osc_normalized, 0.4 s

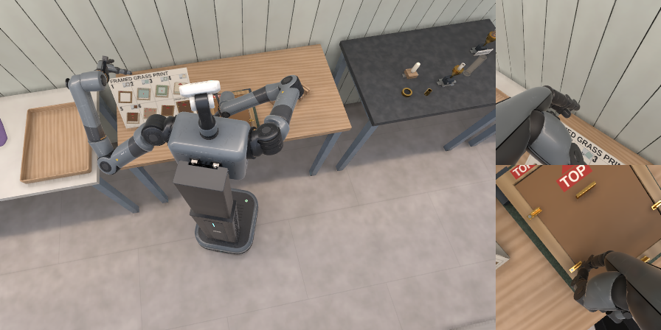R 349 111 88, -47 68 -57, 32 -47 -82, 0, tips 35 77 94, 29 108 121, 6 41 65, -13 37 59. L 351 488 470, 63 -40 -66, -42 -90 14, 96, tips 17 13 122, 29 -106 124, 6 -107 125, -18 -107 121. Base. Camera -449 -226 1529, 38 6 -92, 17 -99 0

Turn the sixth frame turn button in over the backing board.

[-0.124, -0.382, 0.065, 0.000, 0.000, 0.000, 1.00, 0.000, 0.000, 0.000, 0.003, -0.001, 0.008, 0.000, 0.000, 0.000, 0.000, 0.000, 0.000, -0.004, 0.000, 0.000, 0.000, 0.000, 0.000, -1.00, 0.000, 0.000, 0.000, 0.000, 0.000, 0.000, 0.000, 0.000, 0.000, 0.000, 0.000, 0.000, 0.000, 0.000, 0.000]
